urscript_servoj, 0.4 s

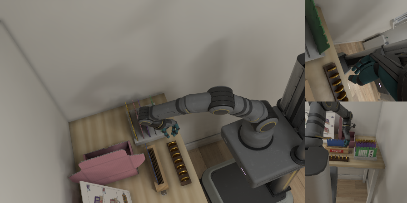R joints 3 37 -23 88 5 88 133, 401 -146 950, 7 27 -96, -96 -23 -14, 13, tips 13 27 104, 17 52 106, 4 52 105. Torso joints 572. Base. Camera 575 514 2195, -11 -57 -82, -93 34 -12
servoj([0.0556, 0.6434, -0.4082, 1.5418, 0.0793, 1.5361, 2.3288])
rq_move(215)
set_thumb([0.013, 0.027, 0.104])
set_index([0.017, 0.052, 0.106])
set_middle([0.004, 0.052, 0.105])
set_torso([0.572])
set_base([0.000, 0.000, 0.0000])

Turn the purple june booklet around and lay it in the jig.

servoj([0.0215, 0.6951, -0.4442, 1.4822, -0.0096, 1.6511, 2.6557])
set_thumb([0.013, 0.026, 0.104])
set_middle([0.004, 0.051, 0.105])
set_base([0.000, 0.000, 0.0005])
